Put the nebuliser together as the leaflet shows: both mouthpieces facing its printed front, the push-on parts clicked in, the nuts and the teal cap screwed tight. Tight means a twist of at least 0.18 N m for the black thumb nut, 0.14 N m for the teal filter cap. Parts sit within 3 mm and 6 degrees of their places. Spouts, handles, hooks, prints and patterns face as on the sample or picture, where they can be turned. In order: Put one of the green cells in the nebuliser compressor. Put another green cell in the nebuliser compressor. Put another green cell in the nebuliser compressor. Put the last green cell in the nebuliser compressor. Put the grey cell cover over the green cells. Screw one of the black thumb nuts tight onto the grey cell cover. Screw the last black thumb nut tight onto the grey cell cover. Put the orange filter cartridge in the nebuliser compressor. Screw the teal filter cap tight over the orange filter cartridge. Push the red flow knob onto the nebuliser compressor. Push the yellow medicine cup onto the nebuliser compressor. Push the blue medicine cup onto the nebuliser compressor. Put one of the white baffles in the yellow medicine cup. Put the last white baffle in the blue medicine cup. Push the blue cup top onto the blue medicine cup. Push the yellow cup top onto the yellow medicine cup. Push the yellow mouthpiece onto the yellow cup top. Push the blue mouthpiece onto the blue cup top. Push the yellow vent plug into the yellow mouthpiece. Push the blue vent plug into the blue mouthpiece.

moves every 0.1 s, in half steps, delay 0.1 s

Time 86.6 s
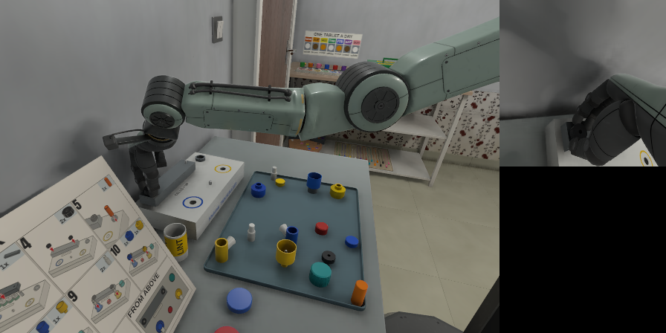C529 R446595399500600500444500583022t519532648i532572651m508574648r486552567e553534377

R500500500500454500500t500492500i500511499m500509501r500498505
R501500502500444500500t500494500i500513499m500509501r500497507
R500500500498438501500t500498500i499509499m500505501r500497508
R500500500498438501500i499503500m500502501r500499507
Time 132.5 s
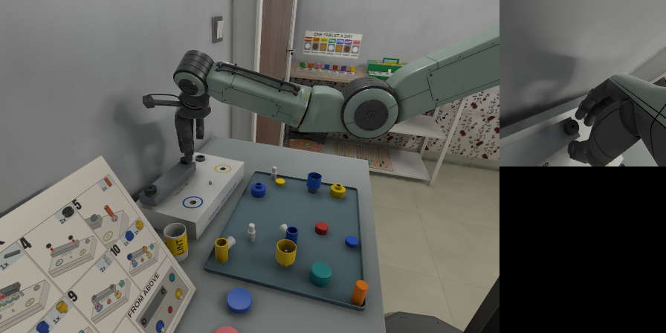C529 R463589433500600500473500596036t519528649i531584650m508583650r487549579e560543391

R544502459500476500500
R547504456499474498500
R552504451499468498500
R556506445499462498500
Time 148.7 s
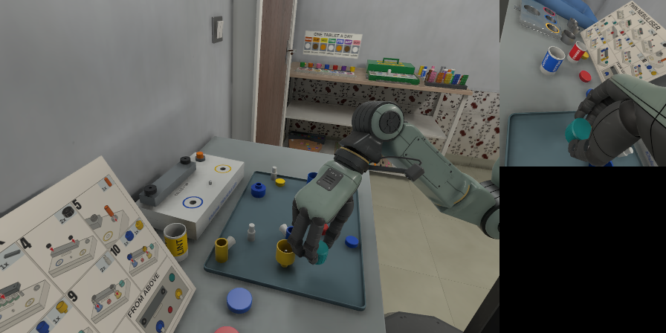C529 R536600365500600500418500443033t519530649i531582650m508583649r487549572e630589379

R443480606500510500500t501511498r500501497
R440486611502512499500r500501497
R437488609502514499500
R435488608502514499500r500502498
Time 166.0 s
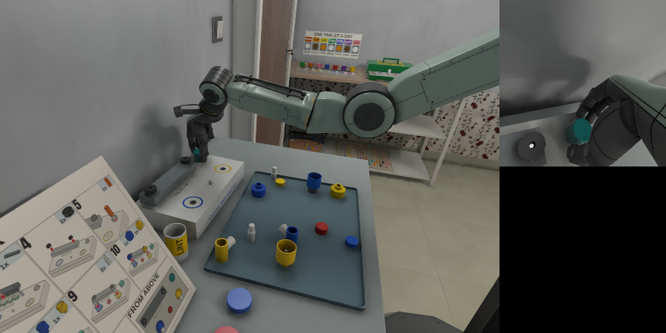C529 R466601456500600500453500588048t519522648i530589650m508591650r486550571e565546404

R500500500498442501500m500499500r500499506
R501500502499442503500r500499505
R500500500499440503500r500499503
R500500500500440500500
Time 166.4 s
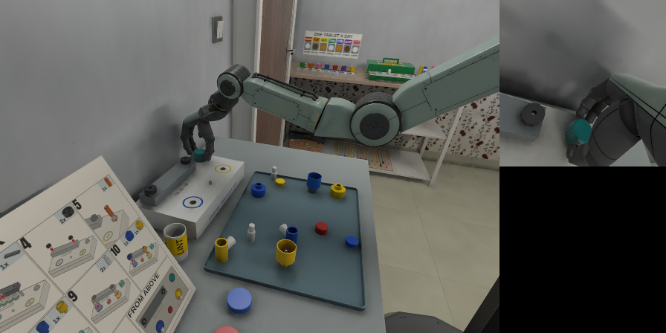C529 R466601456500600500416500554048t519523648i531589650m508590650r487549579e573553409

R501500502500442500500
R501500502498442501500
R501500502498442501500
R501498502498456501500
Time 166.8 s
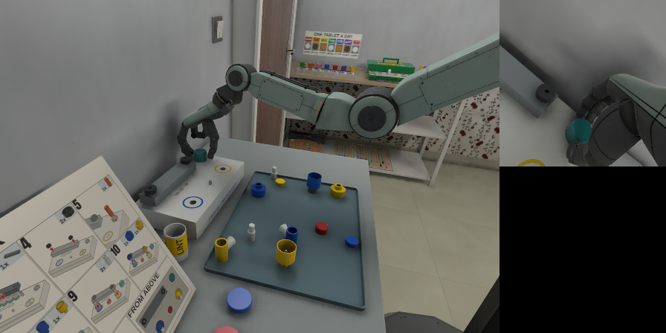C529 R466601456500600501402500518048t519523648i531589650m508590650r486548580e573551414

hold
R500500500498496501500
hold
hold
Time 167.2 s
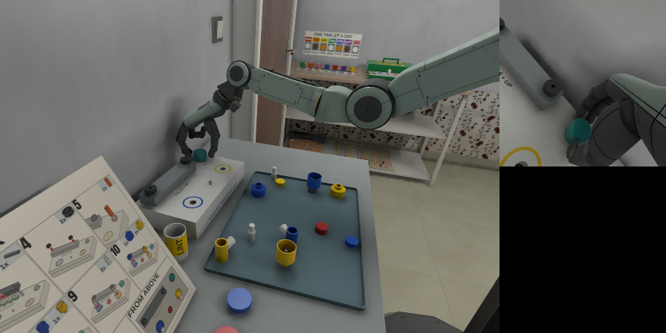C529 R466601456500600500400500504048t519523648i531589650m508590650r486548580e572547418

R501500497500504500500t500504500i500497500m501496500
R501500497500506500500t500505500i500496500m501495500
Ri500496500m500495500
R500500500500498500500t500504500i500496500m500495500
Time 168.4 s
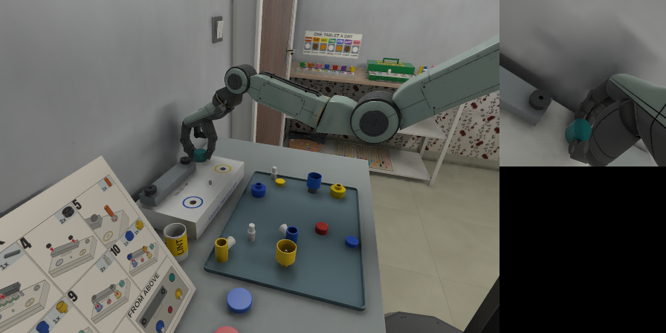C529 R466601456499600500413500549032t518529648i531580649m508581650r486548577e573554410

R500500500499556498500t503515497i499494499m500491497r500500497
R500500500500556500500t504514497r500500497
R502498499502556499500r500500497
R502500499502556499500t506514497r500501497
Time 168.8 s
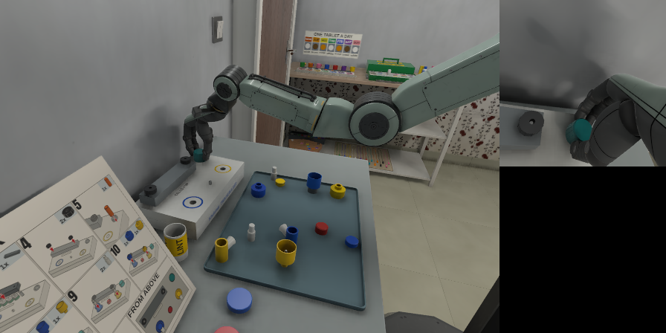C529 R466601456500600499440500580032t516530648i531580650m509582650r486548573e569551405

R500500500502556499500r500501497
R503500501499556498500t509515498r500501497
R499498498499542498500
R499498498500520500500t511515497i498493498r500501498
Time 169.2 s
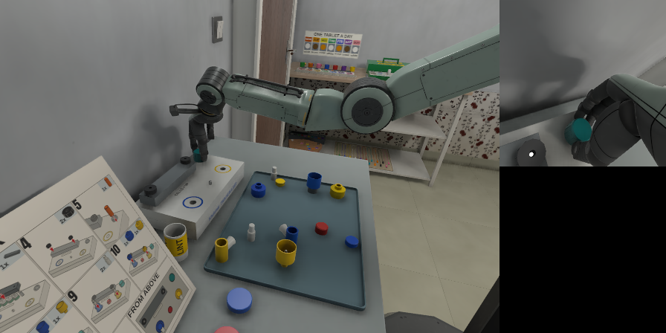C529 R467601456500600500474500596031t514530648i531580650m508580650r486550570e561542403

R499498498500506500500
hold
Rt512514497r500501499
R499498498500500500500t506507499i499497499m500496499
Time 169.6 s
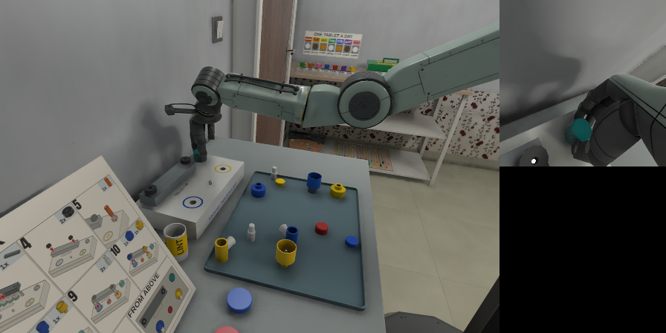C529 R467601456500600500475500597031t514530648i531580650m508581650r486551568e561541403

R499500498500496500500t499500500i500501500m500500501r500500501
R499500498500494500500t500499500m500501500r500499501
R500500500500496500500
R500500500500498500500t501499500i500501500m500501499
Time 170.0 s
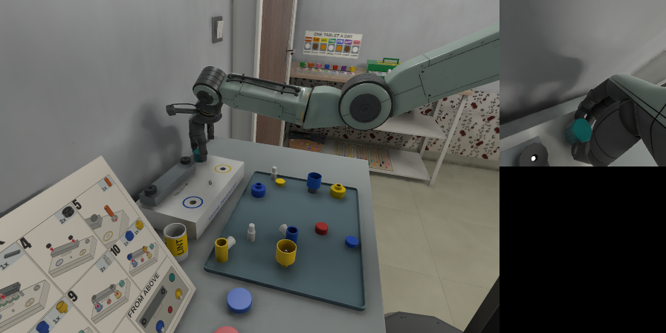C529 R467601456500600500472500596034t513529648i531582650m508582650r486550569e562542403

Rt501499500i500502500
Rt501495500i500506500m500506500r500500501
Rt503493500i500507500m500509500r500499505
Rt504495500m500506500r500499507
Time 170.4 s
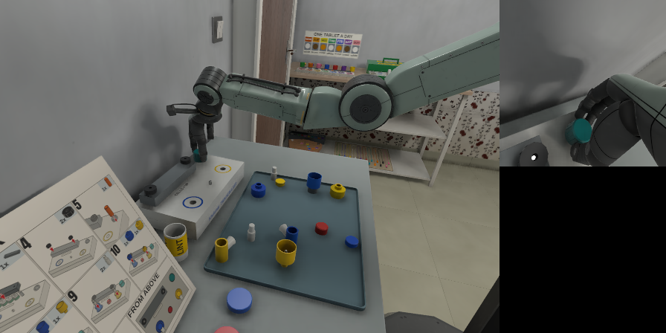C529 R466601456500600500471500596044t515524648i531587650m508588650r486550570e562542403

Rt504498500i499502500r500499507
Rr500499506
Rm500499500
hold
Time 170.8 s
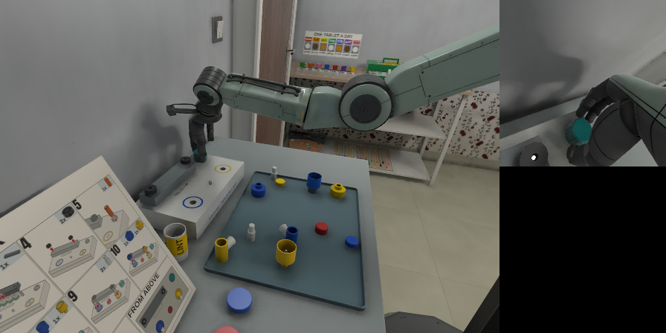C529 R466601456500600500471500596049t519522648i530589650m508590650r486548579e562542403

Rr500500501
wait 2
R502482499
R504462499500498500500
R514460490500494500500
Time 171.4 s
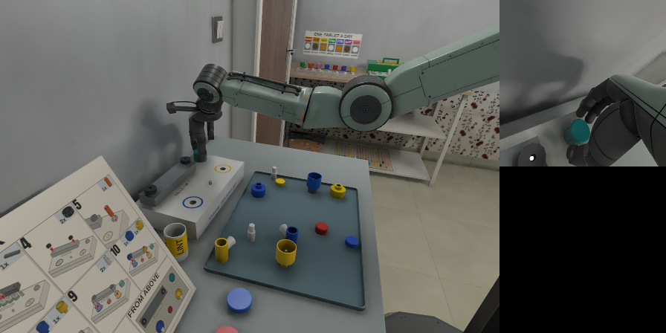C529 R467597456500600500471500596048t519522648i530589650m508590650r486548580e562543403

R527470479500490500500
R537480472500486500500
R548490464499482498500
R554498458499480498500
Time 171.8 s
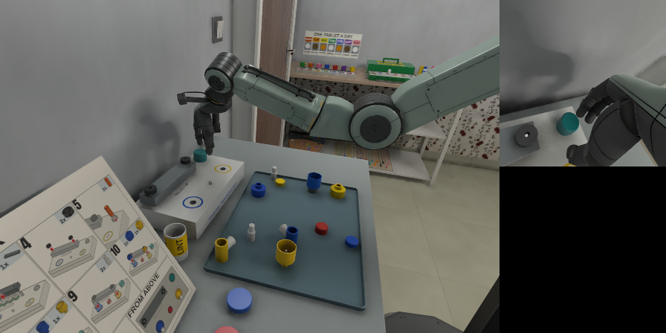C529 R475592450500600500461500592048t519522648i530589650m508590650r486548580e571555400

R557502455500478500500
R564504449499474498500
R571506445499470498500
R576506441499464498500
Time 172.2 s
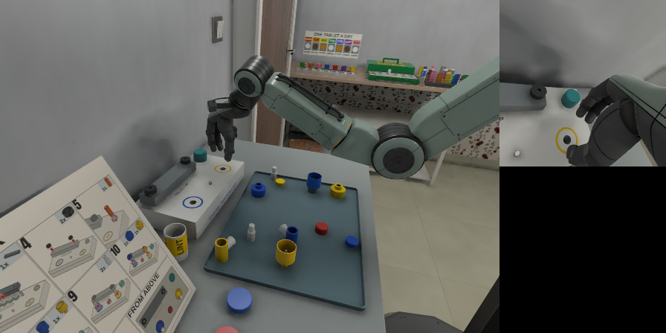C529 R488592439499600501444499583048t519522648i530589650m508590650r486548580e586569395

R582508439499460498500
R587508436497456499500
R591508430497452499500
R593506429499450498500
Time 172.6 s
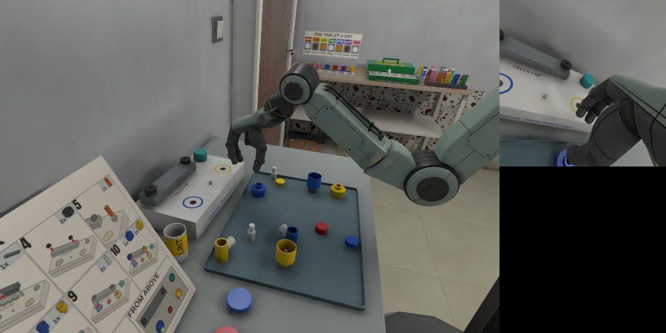C529 R507594425499600501420499560048t519522648i530589650m508590650r486548580e605581389

R590506431499450498500
R581508437497448499500
R566506450497448497500
R553504461499448496500
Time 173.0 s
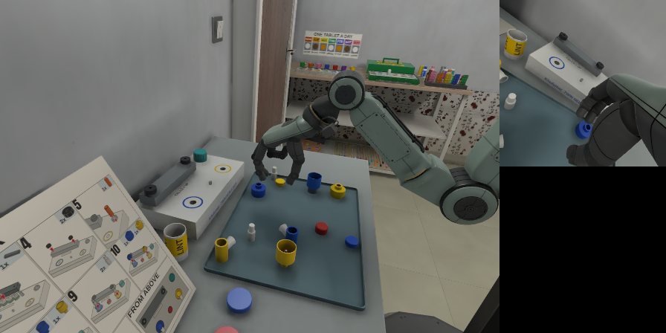C529 R525595412499600501403499526048t519522648i530589650m508590650r486548580e622587385

R546504465499448498500
R546506465497450499500
R549504462497450499500
R551504461497450499500
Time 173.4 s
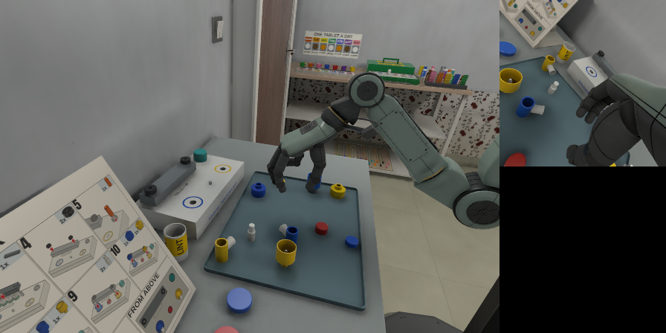C529 R534595405499600501400500493048t519522648i530589650m508590650r486548580e628588385

R551504461497452499500
R549508462499456498500
R546512465499462498500
R537520472497470499500
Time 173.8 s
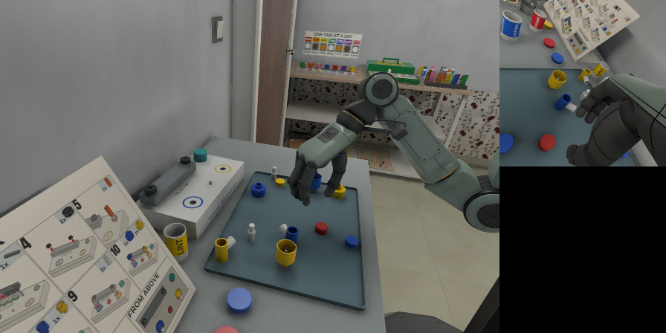C529 R546597395499600501410500456048t519522648i530589650m508590650r486548580e635589382

R522528483497480499500
R510528493499490498500
R503516497
hold
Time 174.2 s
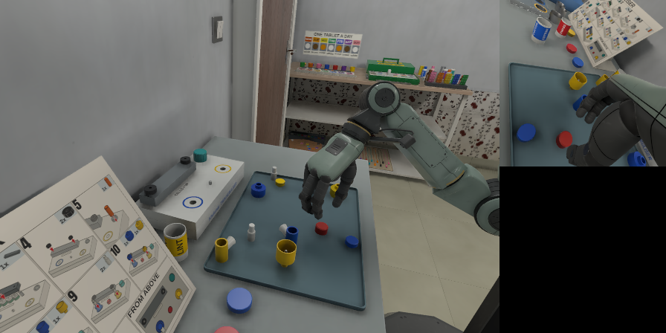C529 R549602393500600500415500448048t519522648i530589650m508590650r486548580e638590381

R500500500
hold
R498504501t501502500i500498500m500497500
R498516501500498500500t501505500i500496500m500496500
R500528500
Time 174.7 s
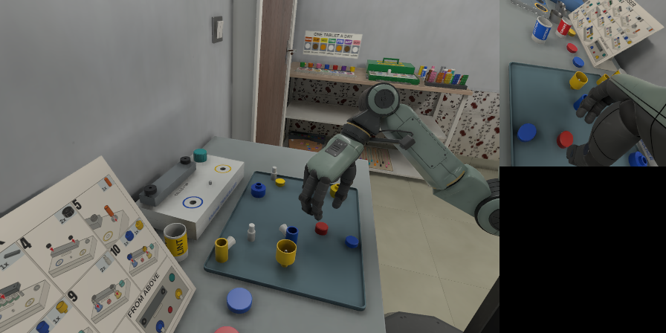C529 R549603393500600500415500448046t519523648i530588650m508588650r486548580e639590381

R500534500t500501500i500499500m500499500
R498536501t500505499i500498499m500497499r500500499
R498534501t500500501i500499500m500499500r500500501
R500530500t500502500i500499500m500498500r500501500
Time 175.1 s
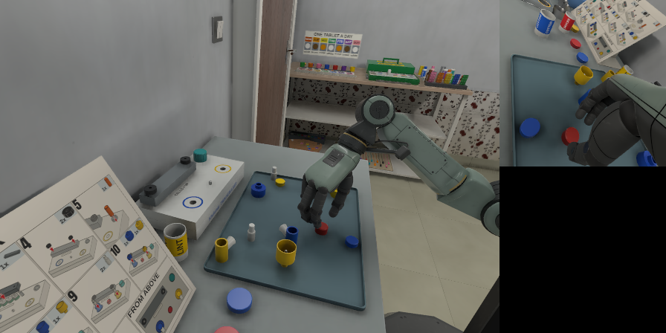C529 R549609393500600500415500447040t520526648i530585650m508585650r486548579e641590379

R500524500t500498501i500502501m500501501r500500501
R500516500t500499500i500501500m500501500
Rt500499500
Ri500499500
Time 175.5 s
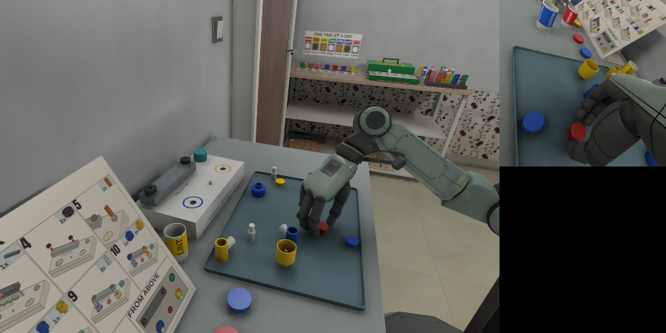C529 R549615393500600500415500447039t520527649i530586650m508585650r486548580e643590378

hold
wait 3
R499500498
hold
hold
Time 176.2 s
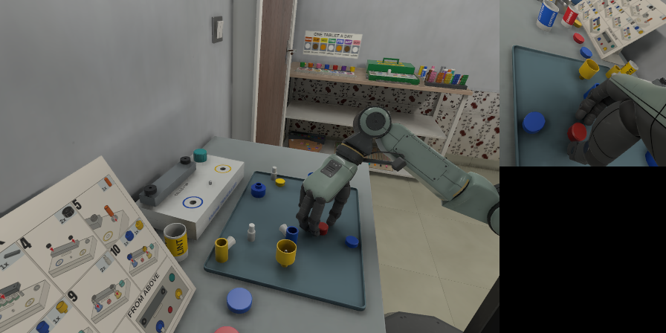C529 R549615393500600500415500447039t520527649i530585650m508585650r486548580e643590378

R500500500500502500500t500501500i500499500m500499500
R500500500500504500500t500504500i500495500m500496500
R500500500500500500500t500505500m500495500
R500500500500496500500i500495500m500495500
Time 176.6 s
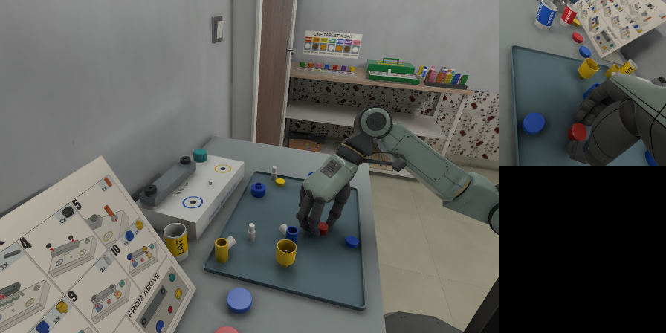C529 R549615393500600500414500448035t520529649i530582650m508583650r486548580e644590378

Rt500504500i500495500m500495500
R500500500500500500500t500504500i500495500m500495500
R500498500500502500500t500504500i500495500m500495500
Rt500499500i500499500m500495500
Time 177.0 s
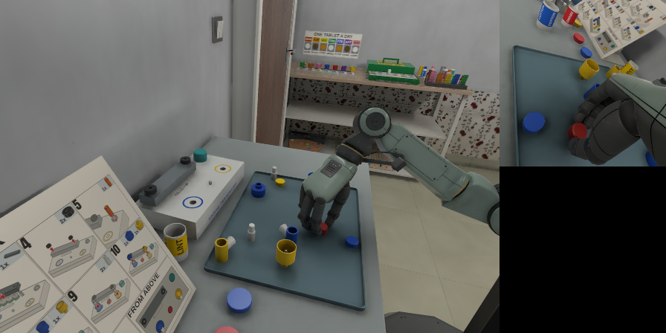C529 R549615393500600500415500447025t520533649i531576650m508576650r486548580e643590378

R500500500t500502499i500498499m500499499r500500499
Rt500508498i500497499m500499499r500500498
R500498500t501511498i500496499m500499499r500500496
R498480501t501509498m500497499
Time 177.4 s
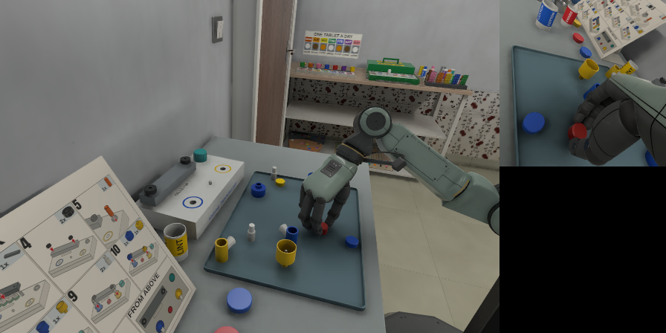C529 R549615393500600500415500448023t519534648i531576650m508576650r486548578e643590378

R489462505500502500500i499495499r500500496
R465460515500508500500m499496498r500500497
R439468525500512500500i499494498r500500497
R418474534500514500500t501508498r500501497
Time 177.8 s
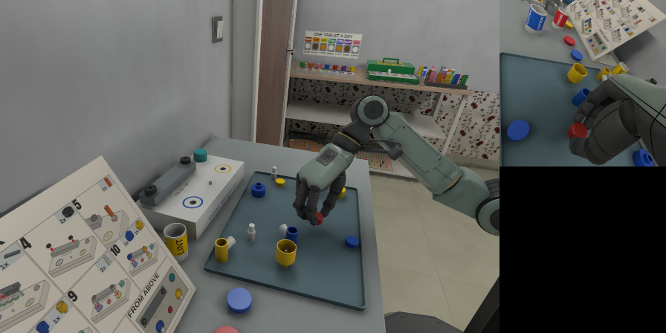C529 R543608395500600500413500451023t520534648i531576650m508576649r486548574e638590381

R409476538500518500500t501509498r500501497
R405478540500522500500t501510498m500496499r500501497
R405478540501522502500t501511498r500501497
R405478538501522502500i499494499r500501497
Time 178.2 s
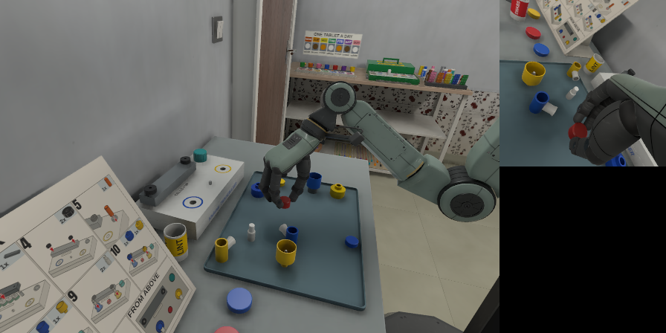C529 R523603403501600500407501464022t519534648i531575650m508575649r486550570e621587388

R405480538501524502500r500501498
R405480540501524502500r500502498
R405478540501522502500
R405478540501522502500
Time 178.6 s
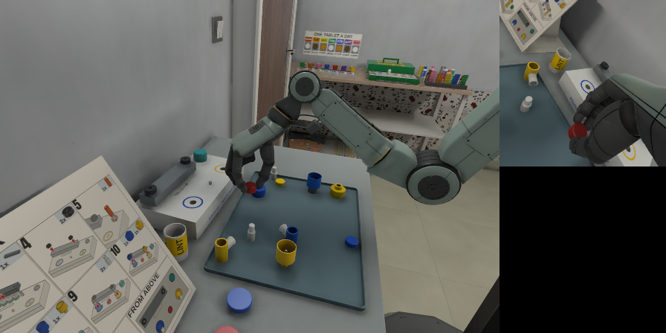C529 R503598412501600499402501480022t519534649i531575650m508576649r486552567e604580394

R407480539503520501500
R415486537503516503500
R428496531501514504500
R452514521
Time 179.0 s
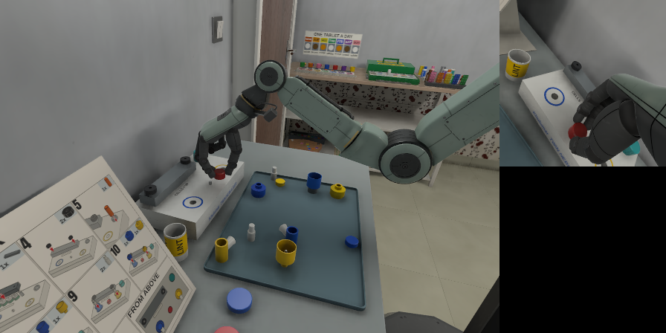C529 R481594420501600499400501495022t519534649i531575650m508576649r486552567e586568400

R476526510501504502500
R492520502
hold
R502502499
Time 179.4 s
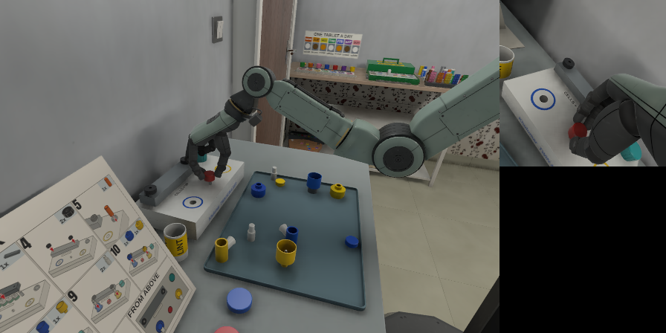C529 R478598422501600499400501497022t519534649i531575650m508576649r486552567e584567400

hold
hold
hold
R502502499
R502506499
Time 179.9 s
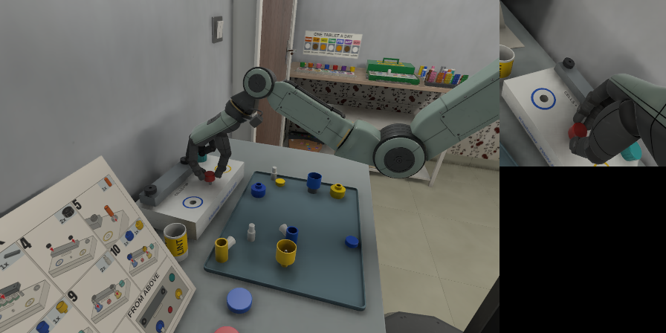C529 R478598422500600500400500497022t519534649i531575650m508576649r486552567e585568400

R502512499
R500516500
R500514500
R500510500
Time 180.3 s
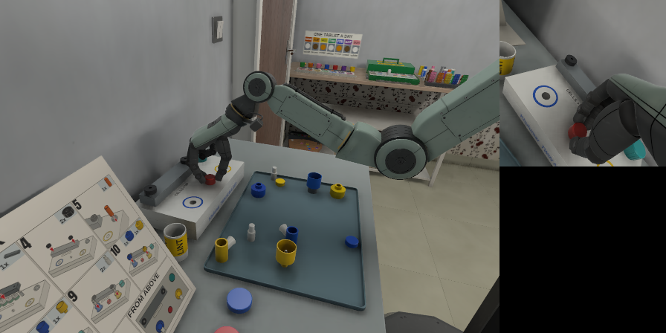C529 R478601422500600500400500497022t519534649i531575650m508576650r486552567e585568400

R500506500
Ri498493497
R500502500
hold
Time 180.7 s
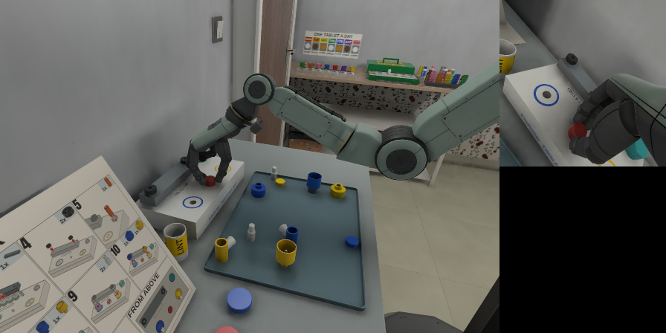C529 R478602422500600500400500497022t519534649i530575650m508575649r486552567e586568399

hold
hold
R500504500t502522494i499488497m500491497r500499502
R500506500t504536486i498481493m500484493
R500510500t505543481i497477491m499481491
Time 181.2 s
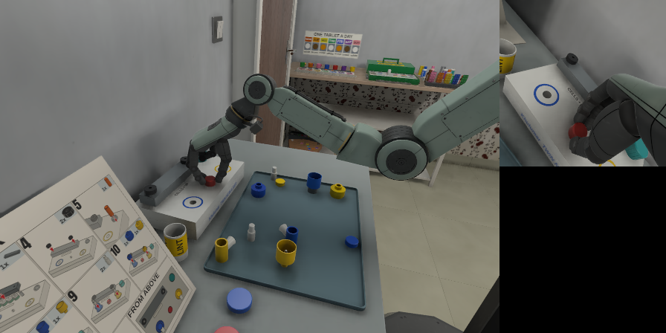C529 R478602422500600500400500497020t519535648i531575650m508575649r486551568e586569399

R500516500t506543481i496477491m499480491r500500499
R500520500i496477491
R500528500
R500534500
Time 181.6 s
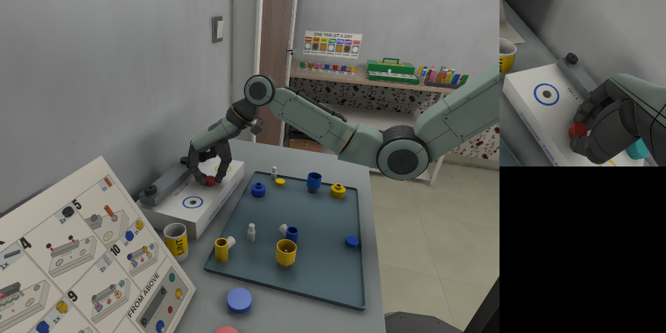C529 R478602422499600500400499497019t520536648i531574649m509574649r486551568e586569399

R499540498
R499542498
R499542498i496479492m498481491
hold
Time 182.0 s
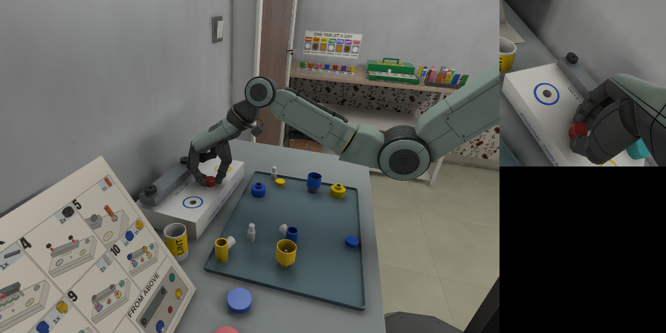C529 R478603422498600500400498497019t519535648i532573649m508573648r486551568e586569399

hold
R500542500
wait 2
R500522500
R500504500
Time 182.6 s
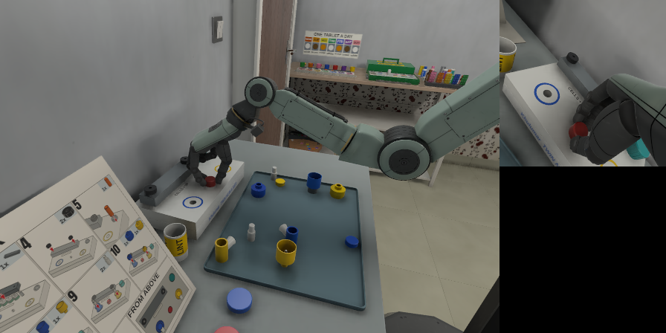C529 R478603422499600500400499497019t519535648i532573649m507573648r486551568e586569399

R500496500
R500494500
R500494500
hold
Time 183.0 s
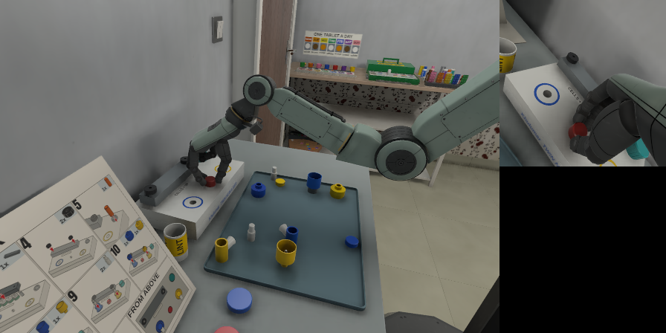C529 R478602422500600499400500497019t519535648i532574649m507573649r486551568e586569399

hold
R500496500t503523493i498489497m500490496
R500498500t500501500i500500501m500499500
R500500500t500499500i500501500m500501500
R500500500500498500500
Rt500500499i500501499m500501499
R502500499500498500500
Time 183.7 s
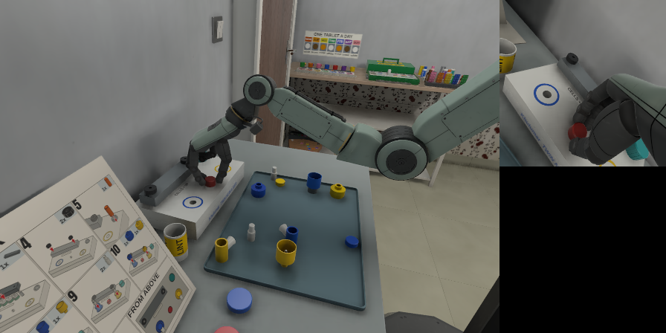C529 R478602422500600500400500496024t519532649i532575650m507575649r486551568e586569399

Rt500496500i500505500m500505500r500500501
Rt500493500i499510500m500510501r500498506
Rt501495500m500510501r500499506
Ri499504500m501505501r500499507
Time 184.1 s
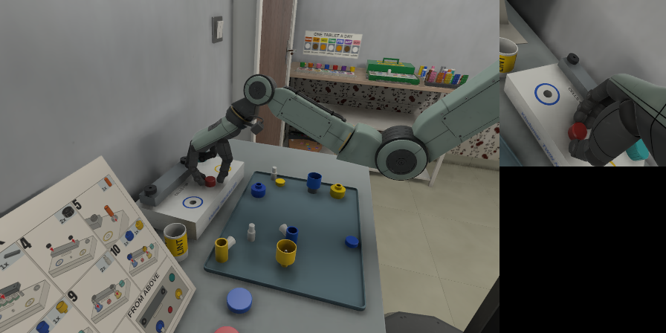C529 R478602422500600500400500495036t519527649i531583650m507582649r486550571e586569400

R500494500i500501500r500499506
R501474497t500497500i500504500m500503500r500499505
R509462487t500495500i500505500m500505500r500499503
R529466464
